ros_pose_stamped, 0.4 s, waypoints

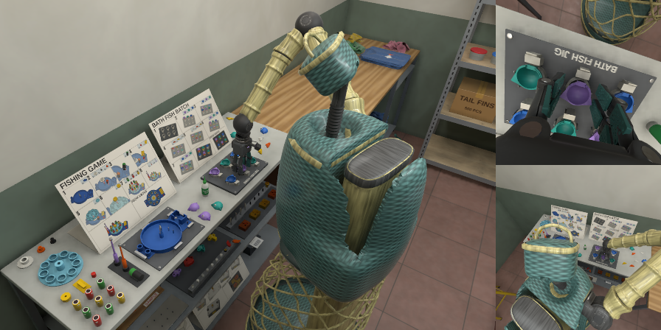R 517 -42 50, 0 0 -100, -25 97 0, 57. Camera -512 903 1137, 57 -55 -61, -67 -74 3
pose: {position: {x: 0.5166, y: -0.0421, z: 0.0502}, orientation: {x: 0.127, y: -0.992, z: -0.001, w: 0.002}}
gripper: {position: 0.0568}

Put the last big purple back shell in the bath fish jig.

pose: {position: {x: 0.5166, y: -0.0417, z: 0.0421}, orientation: {x: 0.127, y: -0.992, z: -0.001, w: 0.001}}
gripper: {position: 0.0719}
